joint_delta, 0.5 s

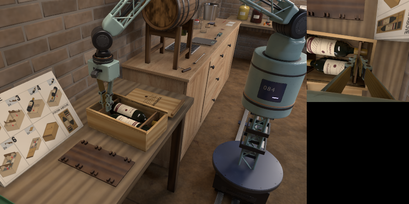R joints 48 62 73 0 44 137, 666 -717 93, 0 -1 -100, -8 -100 1, 7. Torso joints 241. Camera 1475 -88 730, -78 -36 -52, -44 90 3

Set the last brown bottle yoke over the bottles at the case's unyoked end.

R500499502500499500513
